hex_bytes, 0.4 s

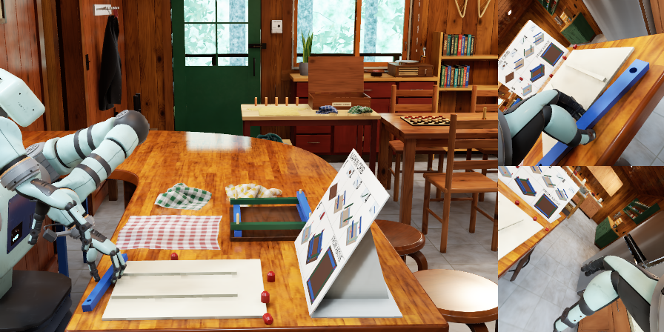R -320 384 1006, 0 100 0, 98 0 -20, 81, tips 13 -10 103, 18 89 104, 3 90 105. L -332 607 1355, 0 100 2, -99 0 11, 25, tips 13 -21 104, 18 -58 105, 3 -58 105. Base. Camera 1626, 0 24 97, 100 0 0

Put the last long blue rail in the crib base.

800800800800800800000800800800800800800800800800800800800800800800CDD80281E80280082280180D7F3803800800800
